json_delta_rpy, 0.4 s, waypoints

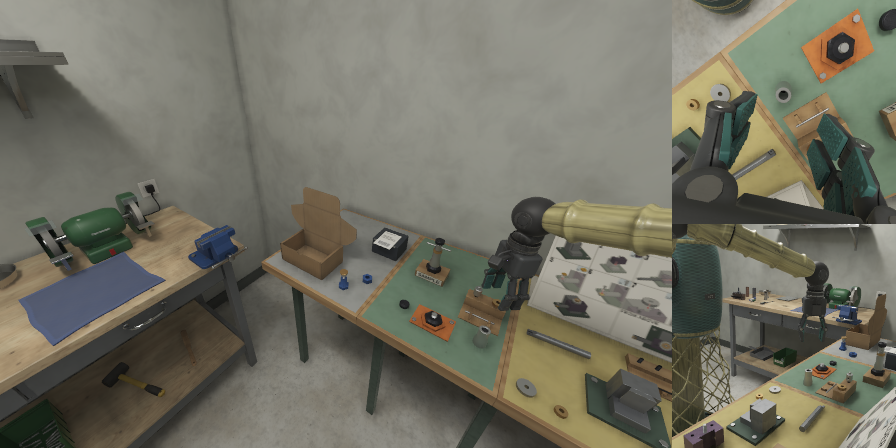R 781 1 206, 0 0 -100, 76 65 -1, 65. Camera 122 53 723, 69 51 -52, 59 -81 0

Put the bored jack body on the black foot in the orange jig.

{"arm": {"position": {"x": 1.5, "y": -2.2, "z": -100.0}, "rotation": {"roll": 0.1, "pitch": -0.1, "yaw": 0.0}, "grip": 0.45}}
